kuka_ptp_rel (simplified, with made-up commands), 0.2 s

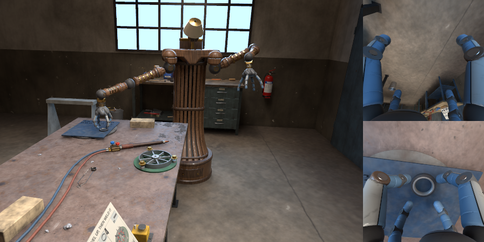R joints 76 68 -76 55 64 -89 24, 584 -840 822, 0 0 -100, 68 -74 0, 88, tips 0 -54 179, 54 0 179, 0 54 179, -54 0 179. L joints 95 117 -84 127 102 -64 -3, 550 479 1163, 32 4 -95, -75 62 -23, 195, tips 0 110 179, 110 0 179, 0 -110 179, -110 0 179. Torso joints 311. Base. Camera 2758 -333 1571, -95 8 -31, 8 100 3

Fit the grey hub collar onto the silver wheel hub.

R: PTP_REL {A1 -0.52, A2 -0.92, A3 -0.01, A4 -1.43, A5 -0.67, A6 1.22, A7 -0.74}
